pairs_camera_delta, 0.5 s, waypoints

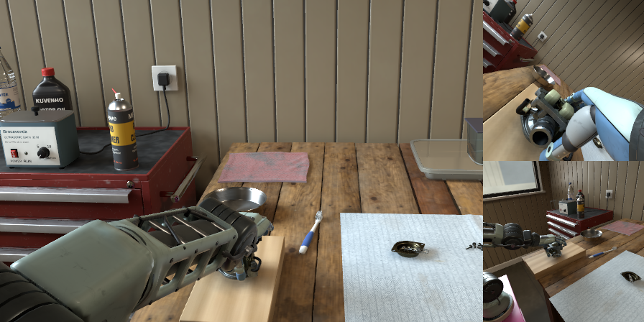R 9 160 1003, 16 71 69, 20 -70 68, 81, tips 13 -7 104, 17 86 105, 3 87 105, -10 86 102, -23 85 87. Camera 561, -5 -94 -33

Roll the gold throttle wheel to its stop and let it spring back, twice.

position x=+0 y=-8 z=-4 rotation rx=-14.5 ry=-0.3 rz=+4.1 grip=-1 thumb thumb_x=+0 thumb_y=+0 thumb_z=+0 index index_x=+0 index_y=-1 index_z=+1 middle middle_x=+0 middle_y=-2 middle_z=+1 ring ring_x=+0 ring_y=+0 ring_z=+0 little little_x=+0 little_y=+0 little_z=+0
